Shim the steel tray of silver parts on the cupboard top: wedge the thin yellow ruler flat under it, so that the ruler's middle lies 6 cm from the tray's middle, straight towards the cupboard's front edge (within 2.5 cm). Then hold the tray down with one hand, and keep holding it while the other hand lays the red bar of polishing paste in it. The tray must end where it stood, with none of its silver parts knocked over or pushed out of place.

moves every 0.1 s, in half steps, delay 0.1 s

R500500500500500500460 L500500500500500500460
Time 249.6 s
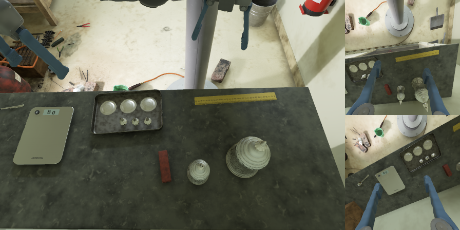C563 R418589332500600500595500470124e491553358 L532599361500600500595500470124e613532383

R502506502500494500460 L506506499502494502460
R507516507498482498460 L516514498505482503460
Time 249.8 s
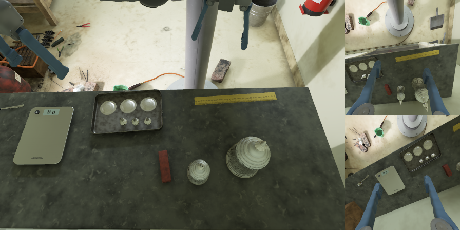C563 R418589332500600500596500471124e491553358 L533599361500600500596500471124e613532383

R514528512495470497500 L530526496507470505500
R518540516495460497500 L542536496509460507460
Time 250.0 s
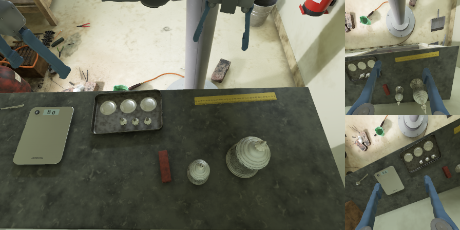C563 R418591333501600499598499478108e493554359 L535601361498600502598502478101e616534383

R523548519495454497460 L552542495511456508460
R525554521495450497460 L556546494512452510460
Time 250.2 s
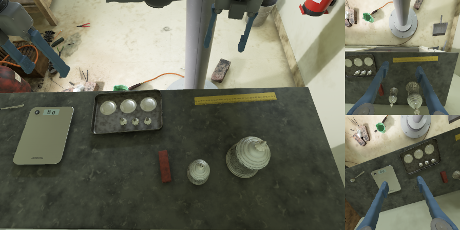C563 R420594334502600498599498487078e494554359 L537603361497600504599504487076e618536383

R526554523495450495460 L555546492512452510460
R524554523495450495471 L555546492511452508469
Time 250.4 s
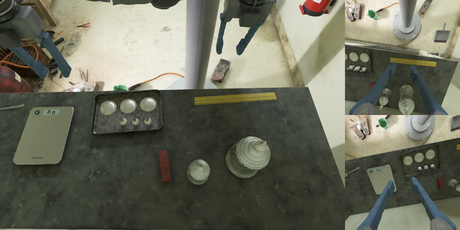C563 R422599336504600496600496506030e498555360 L543608360492599507600508505027e627542384

R524554523495452495500 L555546492511452508500
R524554523495452495500 L556546494513452508500
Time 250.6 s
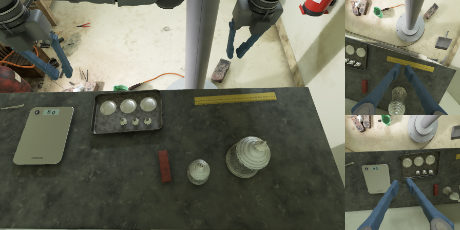C563 R424603337506600495599495517021e499556360 L547611359489599508598510515012e630544384

R526554523493452497500 L556546494511452508500
R526554523493450497500 L556548494511452508500
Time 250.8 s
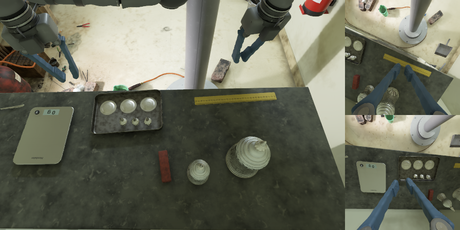C563 R426609340508600494594494534021e502556361 L553616359484598511594511533012e639551387

R526554523495450497500 L555548492511452508500
R524552523495450495500 L555546492512452510500
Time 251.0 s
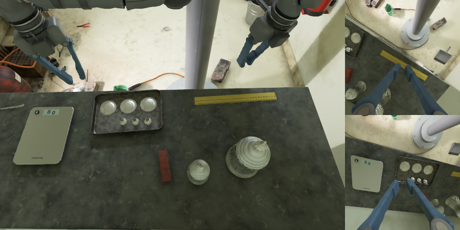C563 R428612341509599494590494544021e503557361 L556619358481598511589512543012e641553388

R524552523495450495500 L555546492512452510500
R526552523495450495500 L555546492511452508500
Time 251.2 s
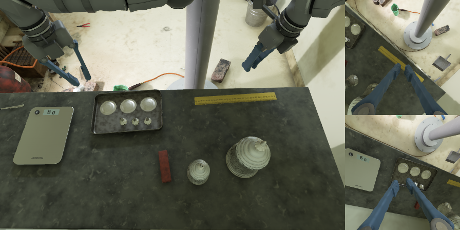C563 R430618343513599494580493560021e504557362 L562624357475596512580513558012e649560393

R526554523493452495500 L555546492511452508500
R524554523495452497500e511498504 L555546490513452508500
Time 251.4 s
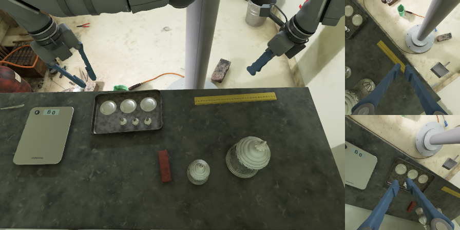C563 R433622345515599494571493571021e505557362 L566628356472595511571513569012e654563396

R524554523495452497500 L555546492513452508500
R526552523493450497500 L555548492511452508500
